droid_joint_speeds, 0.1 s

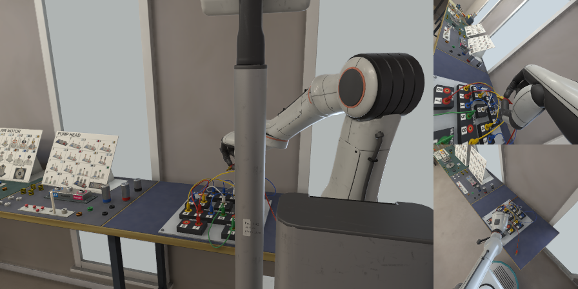R joints -30 -19 138 -74 -12 60, 490 314 1103, 45 20 -87, 52 73 44, 0, tips 25 51 155, 26 78 157, 9 63 91, -14 61 81, -31 59 73. Torso joints 500. Base. Camera -566 71 1477, 93 26 -26, 27 -96 -2

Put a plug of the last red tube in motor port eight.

[-0.45, 0.22, 0.04, 1.45, 0.01, -1.63, 1.00, 0.000, 0.000, 0.000, 0.001, -0.010, -0.001, 0.000, 0.006, -0.010, 0.000, 0.000, 0.000, 0.000, 0.000, 0.000, 0.000, 0.000, 0.000, 0.00]
